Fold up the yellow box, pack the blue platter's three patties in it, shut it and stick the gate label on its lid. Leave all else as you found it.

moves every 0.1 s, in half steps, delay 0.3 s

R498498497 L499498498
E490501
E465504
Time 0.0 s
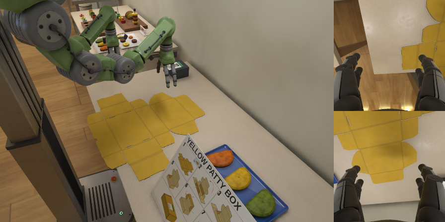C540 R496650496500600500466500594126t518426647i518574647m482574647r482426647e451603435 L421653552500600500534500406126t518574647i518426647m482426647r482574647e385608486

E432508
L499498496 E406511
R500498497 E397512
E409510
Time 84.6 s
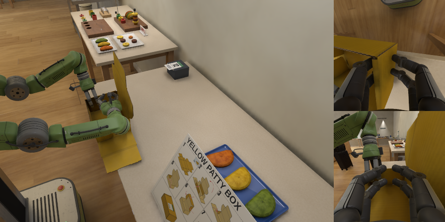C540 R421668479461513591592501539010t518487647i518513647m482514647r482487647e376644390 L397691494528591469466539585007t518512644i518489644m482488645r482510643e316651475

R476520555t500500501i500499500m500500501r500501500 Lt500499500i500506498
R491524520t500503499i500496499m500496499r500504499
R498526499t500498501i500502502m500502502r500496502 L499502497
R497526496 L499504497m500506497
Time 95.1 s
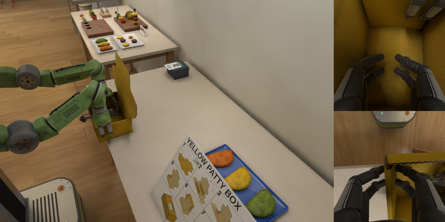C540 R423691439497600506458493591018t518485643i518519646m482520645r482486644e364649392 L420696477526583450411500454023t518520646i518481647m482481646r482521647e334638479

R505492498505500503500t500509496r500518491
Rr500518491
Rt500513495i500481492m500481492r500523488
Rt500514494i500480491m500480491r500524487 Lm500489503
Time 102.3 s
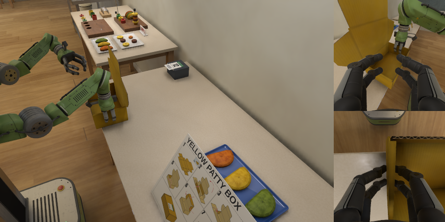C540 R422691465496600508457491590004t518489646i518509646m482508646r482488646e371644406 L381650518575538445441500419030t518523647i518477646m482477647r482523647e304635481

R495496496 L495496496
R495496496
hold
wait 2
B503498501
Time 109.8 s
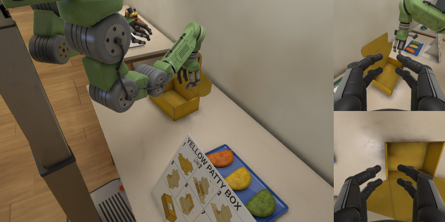C540 R521649481495600507443491581036t518474646i518526647m482526646r482474647e481604414 L471610527583538459456500410030t518523647i518477646m482477647r482523647e402596477

R544496397511498488500t500483500i500519500m500519500r500481500
R545498402509498491500
R547498403507498493500i500507499
R549498404508498496500
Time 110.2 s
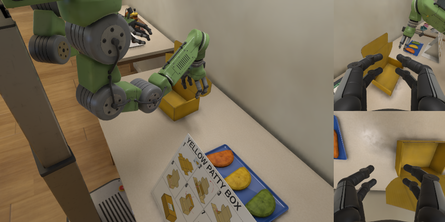C540 R529648463505599516440490579071t518456647i518543647m482543647r482457647e475611399 L471610526583537459456500410030t518523647i518477646m482477647r482523647e402596477

R551496404508500499500
R551496404508500503500e518504478 Le500498500
R555496406507500507500
R559498407505500513500
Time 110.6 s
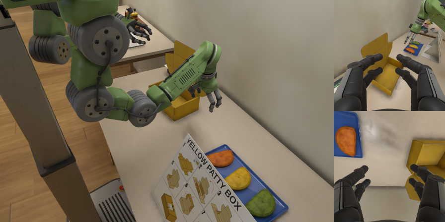C540 R539648442509597523438487577095t518445647i518555647m482556647r482444647e472614389 L471610527583538459456500410030t518523647i518477646m482477647r482523647e402596477

R562500409504502518500
R564502411502502521500
R561504411499502522500
R558508411496502519500
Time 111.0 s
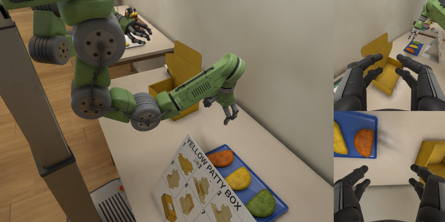C540 R551647423504596529439479576095t518445647i518556646m482556647r482444647e479613385 L471610526583538459456500410030t518523647i518477646m482477647r482523647e402596477

R554516411492502514500
R551522408490502510500
R544528408487500505500
R540532410484500501500
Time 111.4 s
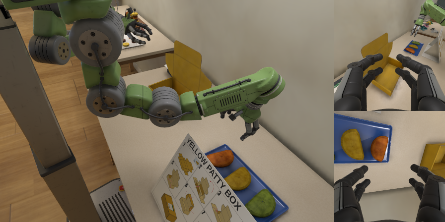C540 R563648406490595531443469577095t518445647i518556646m482556647r482444647e495605381 L471610526583538459456500410030t518523647i518477646m482477647r482523647e402596477

R535538410481498496500
R532540410477498494500
R527544411477498491500
R524548411477498488500
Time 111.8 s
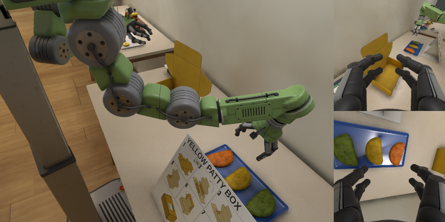C540 R574655384483596523446471579095t518444647i518556646m482556647r482444647e508601375 L471610526583538459456500410030t518523647i518477646m482477647r482523647e402596477

R521550412474496484500
R519550418473496483500
R511532447481498489500
R504512481
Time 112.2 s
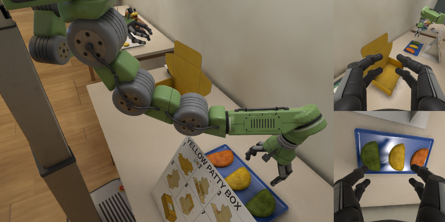C540 R581664365487599509444485581095t518444647i518556646m482556647r482444647e512604370 L471610526583538459456500410030t518523647i518477646m482477647r482523647e402596477

hold
hold
hold
hold
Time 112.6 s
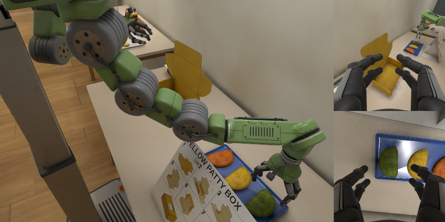C540 R584671352493600497442498581095t518444647i518556646m482556647r482444647e512607368 L471610526583538459456500410030t518523647i518477646m482477647r482523647e402596477

R496498502
R495498504
hold
hold
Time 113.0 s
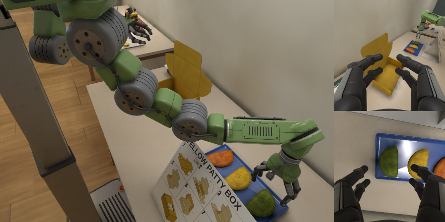C540 R584671353494600496442500581095t518444647i518556646m482556647r482444647e512608368 L471610526583538459456500410030t518523647i518477646m482477647r482523647e402596477

hold
R498536499
R498574496500498500500
R497590493
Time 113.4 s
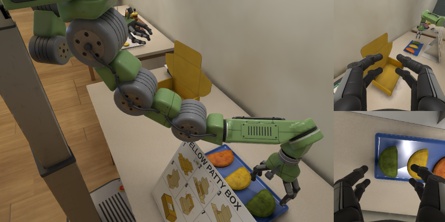C540 R584671353494600496442500581095t518444647i518556646m482556647r482444647e511608369 L471610526583538459456500410030t518523647i518477646m482477647r482523647e402596477

R499584494500498497500
R500570497
R496552502t500504500i500497500m500498500r500502500
R489528512t500507500i500494500m500495500r500504500
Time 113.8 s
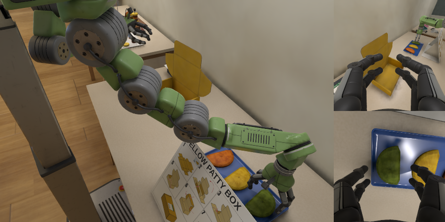C540 R584684353493600496441499581095t518444647i518556646m482556647r482444647e513608368 L471610526583538459456500410030t518523647i518477646m482477647r482523647e402596477

R482510519t500505500
R487504515m500496500r500504500
R493506507t500499500i500496500m500497500r500503500
R497506500t500503500i500491500m500492500r500509500
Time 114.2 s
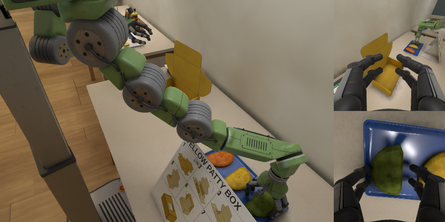C540 R583696354494600496441500581087t518449647i518552646m482553647r482446647e515608368 L471610526583538459456500410030t518523647i518477646m482477647r482523647e402596477

R498506499t500506500i500488500m500489500r500512500
hold
Rt500498500i500507500m500505500r500496500
Rt500497500i500498500m500499500r500501500
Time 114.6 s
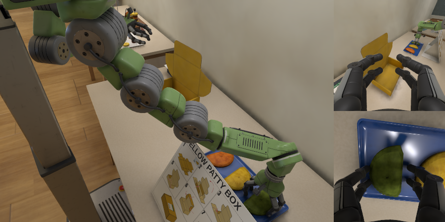C540 R582697355495600496441500581079t518451647i518545646m482547647r482451647e513610369 L471610526583538459456500410030t518523647i518477646m482477647r482523647e402596477

Rt500501500i500492500m500492500r500508500
R497498500t500507500i500484499m500485499r500515499
Rt500508500i500486499m500486499r500514499
Rr500514499
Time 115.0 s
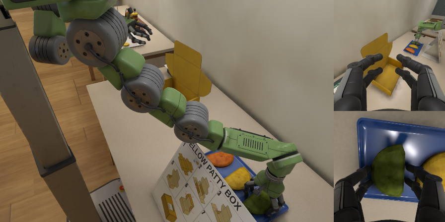C540 R582698355495600496441500581077t518451647i518544647m482545647r482453647e513610369 L471610526583538459456500410030t518523647i518477646m482477647r482523647e402596477

hold
Rr500514499
R497496500
R497490500
R497478500m500491499
R497466500
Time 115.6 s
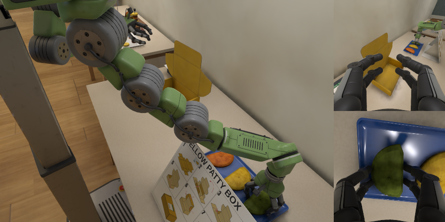C540 R582698355494600496441500581067t518455647i518538647m482539647r482455647e513610369 L471610526583538459456500410030t518523647i518477646m482477647r482523647e402596477

R497450500
R498434506501498498500
R497430532505492493500
R493434564508486486500
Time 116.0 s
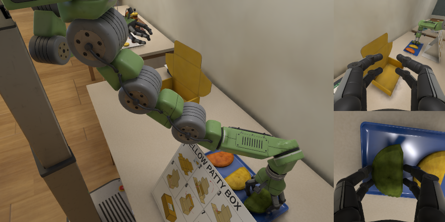C540 R582693355495600496441500580067t518455647i518538647m482539647r482456647e511611369 L471610526583538459456500410030t518523647i518477646m482477647r482523647e402596477

R486440586509486484500
R475448593509488487500
R467458594507490490500
R461464595506492495500
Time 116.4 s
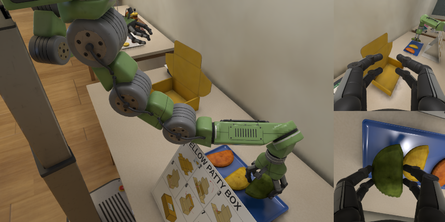C540 R582679364502600499435502576067t518455647i518538647m482539647r482456647e504614372 L471610526583538459456500410030t518523647i518477646m482477647r482523647e402596477

R457472595505494496500
R453476594504494498500
R448480593
R446484592503498502500
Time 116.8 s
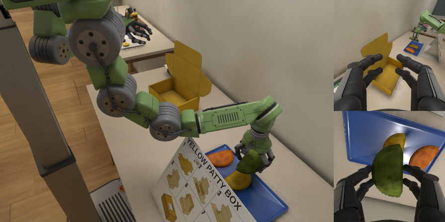C540 R575670384509600504431504572066t518455647i518538647m482539647r482456647e494618379 L471610526583538459456500410030t518523647i518477646m482477647r482523647e402596477

R445486594
R445488591
R443490590502500504500
R442494591501500506500
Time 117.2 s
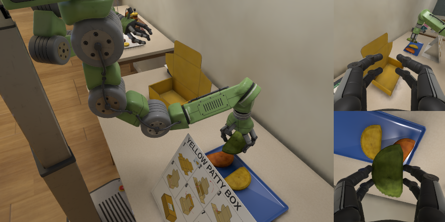C540 R564666404509599505429503570066t518455647i518538647m482539647r482456647e485620384 L471610526583538459456500410030t518523647i518477646m482477647r482523647e402596477

R442494589501500506500
R442494589501502506500
R442496589
R442496589499502504500
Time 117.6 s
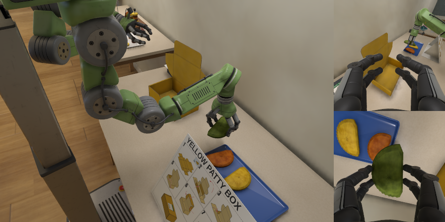C540 R552665423508600505429502571066t518455647i518538647m482539647r482456647e479619388 L471610526583538459456500410030t518523647i518477646m482477647r482523647e402596477

R442496589501502506500
R442498589501502506500
R443498590501504506500
R444498588499504504500
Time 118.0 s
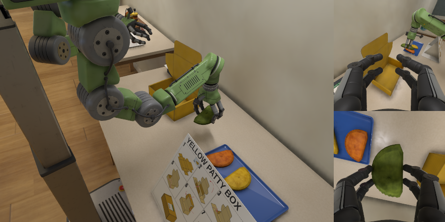C540 R540664442505600504430501572066t518455647i518538647m482539647r482456647e477618393 L471610526583538459456500410030t518523647i518477646m482477647r482523647e402596477

R446500589499504504500
R446504589499506504500
R449506592499508504500
R454510592500510503500
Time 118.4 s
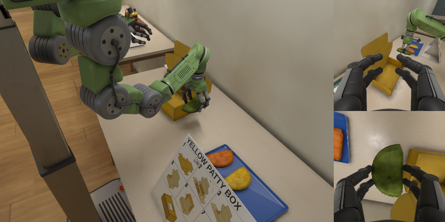C540 R528664461502600503432499574066t518455647i518538647m482539647r482456647e476615401 L471610526583538459456500410030t518523647i518477646m482477647r482523647e402596477

R466520592499514502500
R477528584498518499500
R490520552
R498506516501504498500
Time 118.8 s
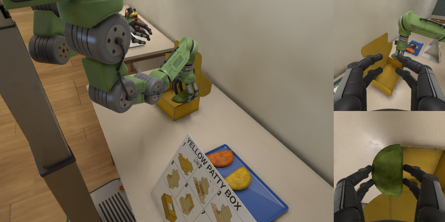C540 R518666482500600501437499578066t518455647i518538647m482539647r482456647e477611413 L471610527583538459456500410030t518523647i518477646m482477647r482523647e402596477

hold
hold
hold
hold
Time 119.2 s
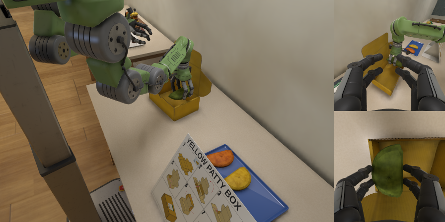C540 R516670491500600499443501582066t518455647i518538647m482539647r482456647e479607423 L471610527583538459456500410030t518523647i518477646m482477647r482523647e402596477

R501500498
R502500497
hold
hold
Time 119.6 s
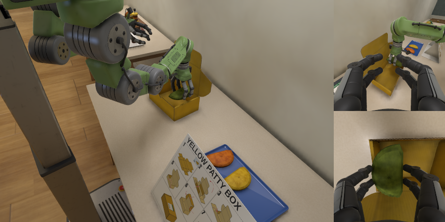C540 R516670491500600500443500582066t518455647i518538647m482539647r482456647e479607423 L471610526583538459456500410030t518523647i518477646m482477647r482523647e402596477

R499498494
hold
B500503500
B500512499
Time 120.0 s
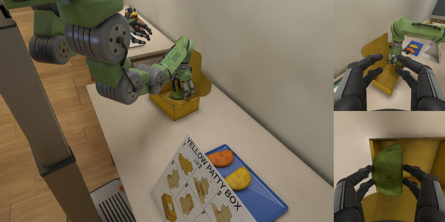C540 R516670491500600500443500582066t518455647i518538647m482539647r482456647e479608422 L471610527583538459456500410030t518523647i518477646m482477647r482523647e402596477

B500525497
B499537496
B499545496
B499547496
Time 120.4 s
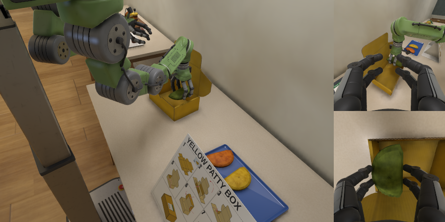C540 R515670492500600500443500582066t518455647i518538647m482539647r482456647e478608424 L470610528583538459456500410030t518523647i518477646m482477647r482523647e401596479

B499544496
B499534497
B500521498
hold
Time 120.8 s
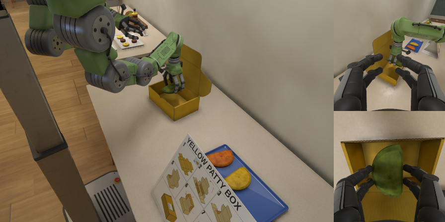C540 R504670507501600500444501583066t518455647i518538647m482539647r482456647e468608437 L459610544583537458455500411030t518523647i518477646m482477647r482523647e391596493

hold
hold
hold
R491496506500500500500
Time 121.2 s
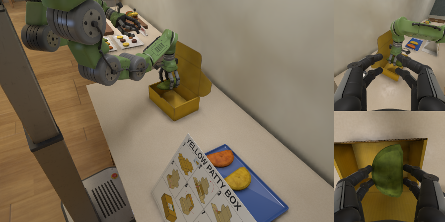C540 R500670513501600500445501583066t518455647i518538647m482539647r482456647e462608444 L456610550582537457454500411030t518523647i518477646m482477647r482523647e386596501

R493496507
hold
hold
hold
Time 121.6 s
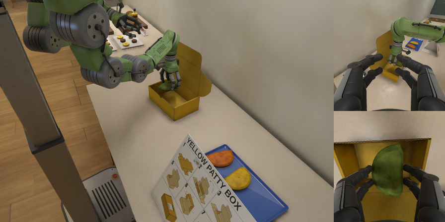C540 R501670511500600500445500583066t518455647i518538647m482539647r482456647e462608444 L456610548582538458454500411030t518523647i518477646m482477647r482523647e386596501

hold
R500538507
R496580519500498500500
R497600525
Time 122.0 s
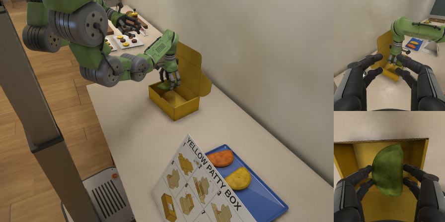C540 R501670512500600500445500583066t518455647i518538647m482539647r482456647e462608444 L456610549582538458454500411030t518523647i518477646m482477647r482523647e386596501

R499596523501498498500
R497578515503498499500
R498554503503498499500
R499534497
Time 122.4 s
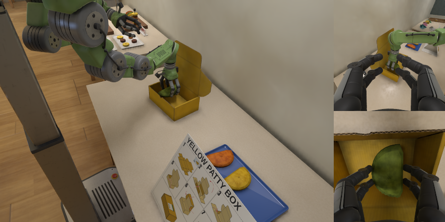C540 R501684515500600499444500583066t518455647i518538647m482539647r482456647e464608449 L456610549582538458454500411030t518523647i518477646m482477647r482523647e386596501

R499520494t500503499i500493499m500493499r500510499
R498508496t500501500i500498500m500498500r500503500
Rt500499500i500501500m500501500r500499500
Rt500499500i500501500m500501500r500499500
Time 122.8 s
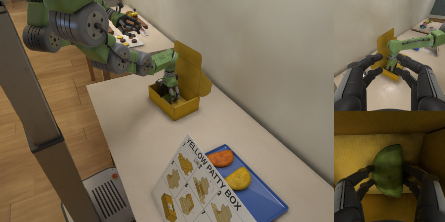C540 R500697517500600500443500582066t518455647i518538647m482539647r482456647e466607453 L456610549582538458454500411030t518523647i518477646m482477647r482523647e386596501

Rt500498500i500502500m500502500r500498500
Rt500498500i500502500m500502500r500498500
Rt500495500i500507500m500507500r500495500
Ri500509500m500508500
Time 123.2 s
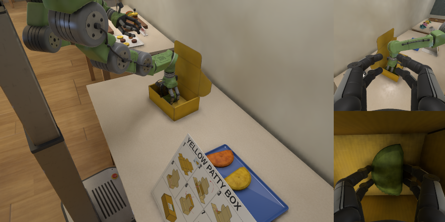C540 R500698517500600500443500582070t518454647i518540647m482541647r482454647e466607454 L456610549582538458454500411030t518523647i518477646m482477647r482523647e386596501

Rt500498500m500506500r500498500
Rt500502500i500504500
R499494497t500502500r500501500
R499470497
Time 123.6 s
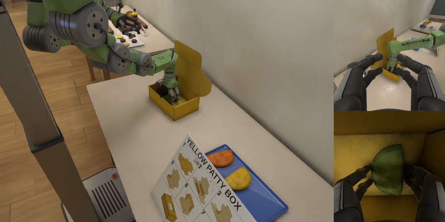C540 R500698517500600500443500582082t518449647i518547647m482547647r482450647e466607454 L456610549582538458454500411030t518523647i518477646m482477647r482523647e386596501

R499440497
R499412497
R503398492502500501500t500497500i500503500m500504500r500497500
R524408468508494506500t500493500i500507500m500508500r500493500
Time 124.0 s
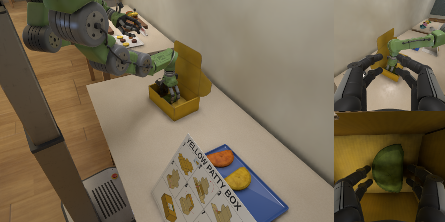C540 R500696517500600500443500582082t518451647i518549647m482548647r482451647e465608453 L456610549582538458454500411030t518523647i518477646m482477647r482523647e386596501

R550430442514488507500m500507500
R565444426520488506500
R567450420521488505500
R565456416522490500500
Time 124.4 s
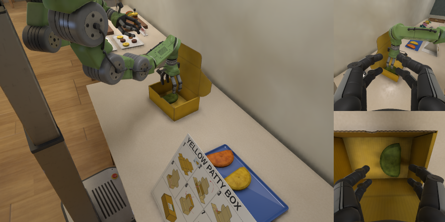C540 R504675514498600505441495581090t518447647i518553647m482553647r482447647e464608446 L456610549582537457454500411030t518523647i518477646m482477647r482523647e386596501

R562462414522494496500
R558468411523498491500e492528434 Le502498501
R555474409523500487500
R553484408522504481500
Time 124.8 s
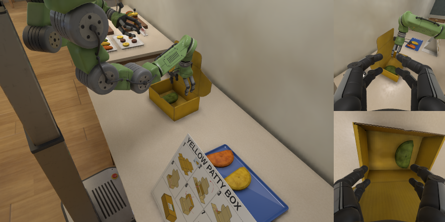C540 R518665498496598521435481574095t518444647i518555647m482556647r482444647e466611432 L456610549582538457454500411030t518523647i518477646m482477647r482523647e386596501

R550490406523506477500
R547498404521508476500
R544502404519512476500
R542506403513512477500
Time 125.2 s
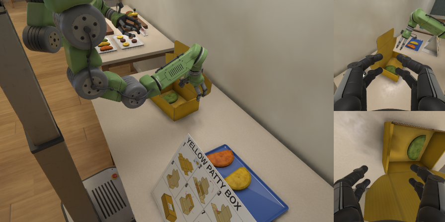C540 R530660479507592538433476571095t518444647i518555647m482556647r482444647e462617417 L456610549582538457454500411030t518523647i518477646m482477647r482523647e386595501

R541510402508510481500
R539510401502510487500
R539512401497510493500
R537512400493508500500
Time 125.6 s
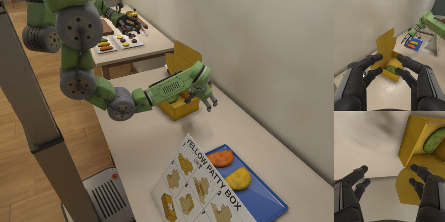C540 R540661459524584548435478572095t518444647i518555647m482556647r482444647e454623407 L456610549582538458454500411030t518523647i518477646m482477647r482523647e386595501

R537512400489506502500
R537512400484504506500
R536512401482504509500
R535512400479504512500
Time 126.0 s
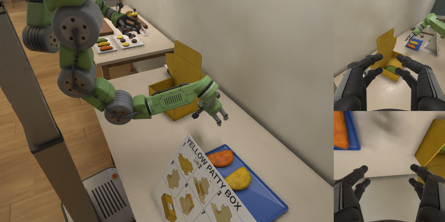C540 R549663438530584545438481576095t518444647i518555647m482556647r482444647e453624403 L456610549582538458454500411030t518523647i518477646m482477647r482523647e386595501

R535514400478504514500
R535512400477504516500
R533512402476502517500
R533512402473502518500
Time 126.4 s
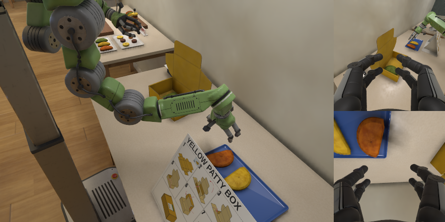C540 R557666416524591533441487580095t518444647i518555647m482556647r482444647e463621400 L456610549582538458454500411030t518523647i518477646m482477647r482523647e386595501

R533514402472502520500
R533514402471502521500
R532512408471502521500
R520506443481500514500
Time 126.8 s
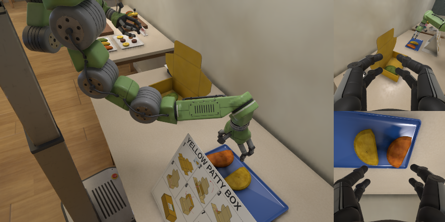C540 R564670394512598516444493582095t518444647i518555647m482556647r482444647e478615396 L456610549582538458454500411030t518523647i518477646m482477647r482523647e386595501

R506500480
hold
hold
hold
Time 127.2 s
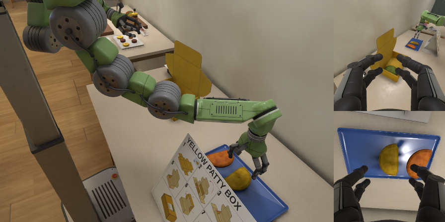C540 R569672378499600501444498583095t518444647i518555647m482556647r482444647e493606391 L457610548582538458454500411030t518523647i518477646m482477647r482523647e386595501

R497498501
R497498501
R496498502
R495498504
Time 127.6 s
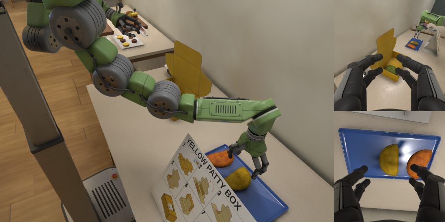C540 R569672378500600501444499583095t518444647i518555647m482556647r482444647e493606391 L456610549582538458454500411030t518523647i518477646m482477647r482523647e386595501

hold
hold
hold
R499536497
